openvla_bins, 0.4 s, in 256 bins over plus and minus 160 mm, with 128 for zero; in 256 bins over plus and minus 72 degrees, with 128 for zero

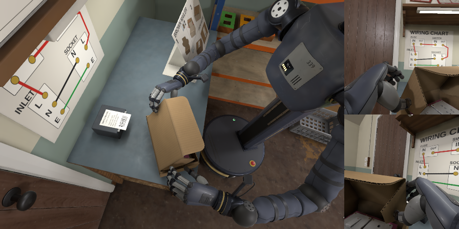R -41 -17 684, -30 94 15, -72 -12 -68, 41, tips 14 20 124, 21 76 125, 4 76 125, -12 70 121, -28 72 109. L 26 187 572, -57 -40 72, 75 11 66, 52, tips 15 -13 125, 21 -81 126, 4 -81 126, -13 -77 122, -27 -82 110. Base. Camera 751, 5 -46 -89

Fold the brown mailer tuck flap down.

128 128 128 128 128 128 107 128 128 128 128 128 128 128 128 128 128 128 128 128 128 128 161 108 87 115 141 112 164 128 129 128 128 128 128 128 127 128 128 125 128 128 127 128 128 128 128
